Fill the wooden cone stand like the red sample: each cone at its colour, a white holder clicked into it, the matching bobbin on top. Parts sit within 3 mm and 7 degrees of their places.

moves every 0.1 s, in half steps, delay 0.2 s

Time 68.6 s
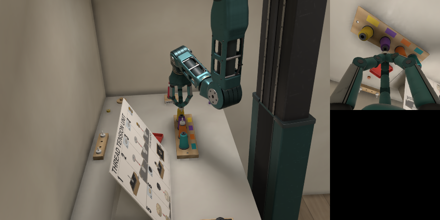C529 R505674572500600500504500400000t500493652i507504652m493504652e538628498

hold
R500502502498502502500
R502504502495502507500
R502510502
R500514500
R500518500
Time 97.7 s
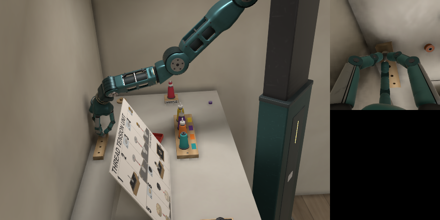C529 R420698564490599500572507431007t500488652i510506653m489506652e502622561

Rt500504500i496497500m504498500
Rt500501499i499499499m502499499
Rt500506496i492495494m509495494
Rt500511493i485491489m515491489
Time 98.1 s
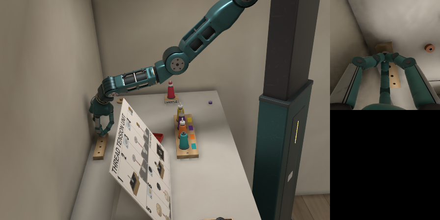C529 R420698564489599500572508431002t500490653i507504653m491505653e501622561

Rt500514492i482490487m518490487
Ri483490488m517490488
hold
hold
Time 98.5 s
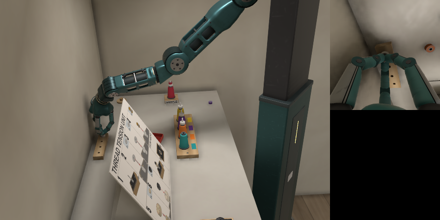C529 R420698564490599500572507431000t500491651i506503651m493504651e501622561

R500492500
R500484500
R500474500
R504468499
R517470495500498500500
R537474492500496498500
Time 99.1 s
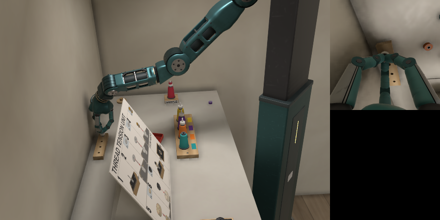C529 R421693564489599500572508431000t500491651i506503651m493504651e503624561

R560474484502492498500
R580472478502488498500
R591472474502484498500
R595470474501484496500
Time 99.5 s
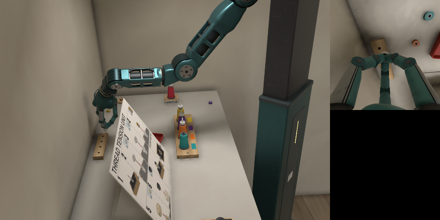C529 R430688562490599500574508434000t500491651i506503651m493504651e516634561

R596470470501484496500
R596470470501482496500
R596472468501480494500
R596472468501480494500
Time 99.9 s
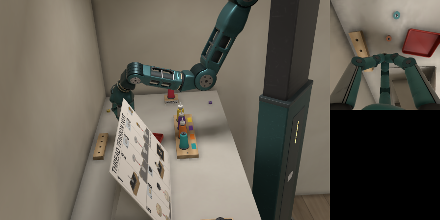C529 R452681555491600500583507444000t500491651i506503651m493504651e533643561

R596478468501482492500
R598484469501482492500
R598490469501484492500
R600492467501488494500
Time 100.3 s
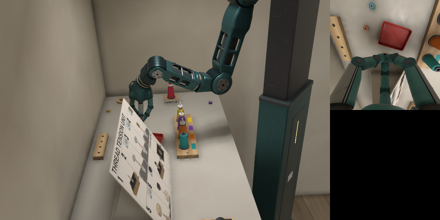C529 R470676549495600500589504455000t500491651i506503651m493504651e547647562

R600494467499488496500
R596494468499488496500
R586496471499488496500
R573498474499488496500
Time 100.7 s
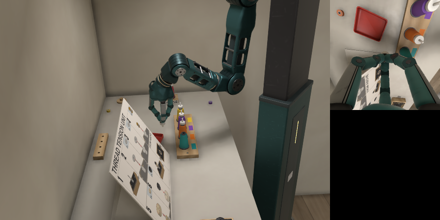C529 R491674542498600500593502464000t500491651i506503651m493504651e560649567

R554502481499490496500
R533502488500492498500
R515502493500496498500
hold
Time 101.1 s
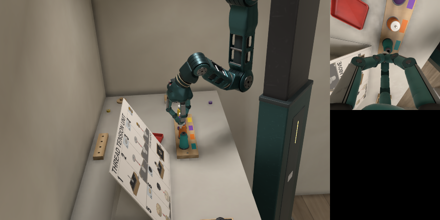C529 R506674537499600500596501472000t500491651i506503651m493504651e566649571

hold
hold
R500502502497500507500
R500504502496500513500
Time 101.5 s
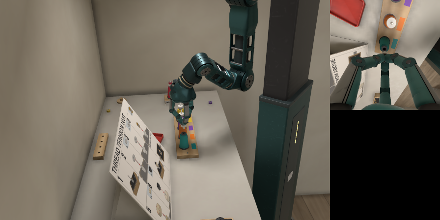C529 R506674537500600500596500472000t500491651i506503651m493504651e566649571

R500510502495500509500i484490489m516489489
R500514502
R500518502i485490489m516489488
R500520500500500502500i485490489m517489488
